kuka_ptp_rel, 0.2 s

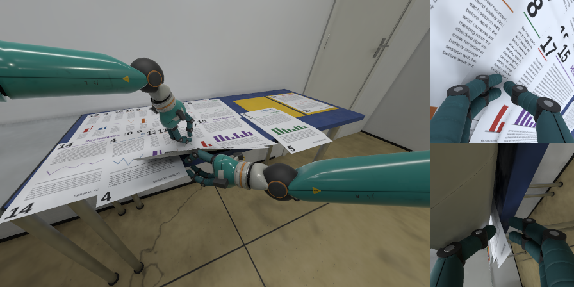R joints 54 33 -81 79 -107 -13 -18, 495 69 756, 47 84 -26, -11 -23 -97, 18, tips 0 -18 145, 12 17 146, -12 17 146. L joints 68 32 -60 63 -118 56 11, 634 99 769, 36 -24 -90, 77 -48 43, 2, tips 0 10 145, 12 -8 146, -12 -9 147. Torso joints 473. Base. Head 0 35. Camera 195 0 1042, 82 0 -57, 0 -100 0

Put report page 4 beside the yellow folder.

R: PTP_REL {A1 -3.54, A2 -2.15, A3 4.63, A4 0.82, A5 2.10, A6 3.52, A7 -6.63}
R: GRIP(17.3)
L: GRIP(4.7)
L: SET_index({index_x 0.0, index_y -1.4, index_z 0.0})
